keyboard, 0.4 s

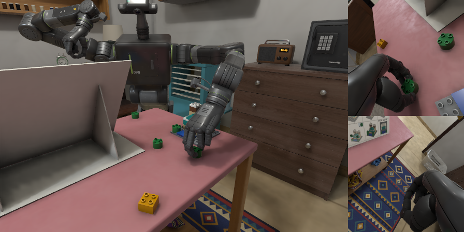R -409 84 880, 0 100 0, -53 0 -85, 0, tips 17 42 104, 19 52 106, 7 44 66, -10 42 59, -22 41 53. L 67 296 497, 0 100 0, 70 0 71, 23, tips 15 -26 124, 24 -64 126, 6 -64 125, -10 -40 60, -21 -40 54. Base. Camera 317, 0 36 93, 100 0 0

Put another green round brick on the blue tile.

R> thumb -3 -15 10 index -3 14 10 middle 0 2 -6 ring 0 2 -5 little -1 2 -4 L> d2 r18 w8 e4 x15 ring 0 -1 -1 little 0 -1 -1
